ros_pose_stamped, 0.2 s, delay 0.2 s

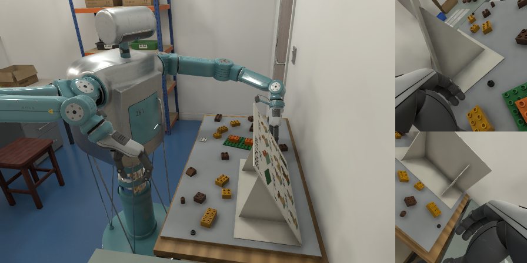R 373 -370 226, 0 -1 -100, 97 26 0, 43, tips 15 18 125, 21 76 125, 4 76 125. L 629 238 78, 0 0 -100, -30 96 0, 58, tips 15 -10 124, 21 -83 125, 4 -84 125. Base. Camera 797 -807 659, -40 79 -47, 90 44 -4
right_pose: {position: {x: 0.3728, y: -0.3703, z: 0.2260}, orientation: {x: 0.609, y: 0.793, z: -0.002, w: 0.002}}
right_gripper: {position: 0.0435}
right_thumb: {thumb_x: 0.0151, thumb_y: 0.0175, thumb_z: 0.1246}
right_index: {index_x: 0.0210, index_y: 0.0757, index_z: 0.1251}
right_middle: {middle_x: 0.0042, middle_y: 0.0764, middle_z: 0.1248}
left_pose: {position: {x: 0.6292, y: 0.2379, z: 0.0776}, orientation: {x: 0.149, y: -0.989, z: -0.002, w: 0.002}}
left_gripper: {position: 0.0583}
left_thumb: {thumb_x: 0.0153, thumb_y: -0.0100, thumb_z: 0.1239}
left_index: {index_x: 0.0212, index_y: -0.0831, index_z: 0.1250}
left_middle: {middle_x: 0.0036, middle_y: -0.0835, middle_z: 0.1248}
base: {forward: 0.0000, left: 0.0000, turn_left: 0.000}

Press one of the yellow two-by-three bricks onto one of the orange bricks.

right_pose: {position: {x: 0.3730, y: -0.3703, z: 0.2258}, orientation: {x: 0.609, y: 0.793, z: -0.002, w: 0.002}}
right_index: {index_x: 0.0210, index_y: 0.0759, index_z: 0.1251}
right_middle: {middle_x: 0.0042, middle_y: 0.0766, middle_z: 0.1249}
left_pose: {position: {x: 0.6302, y: 0.2355, z: 0.0445}, orientation: {x: 0.149, y: -0.989, z: -0.001, w: -0.002}}
left_gripper: {position: 0.0581}
left_thumb: {thumb_x: 0.0154, thumb_y: -0.0100, thumb_z: 0.1239}
left_index: {index_x: 0.0212, index_y: -0.0826, index_z: 0.1249}
left_middle: {middle_x: 0.0037, middle_y: -0.0836, middle_z: 0.1248}
base: {forward: -0.0002, left: 0.0001, turn_left: 0.000}
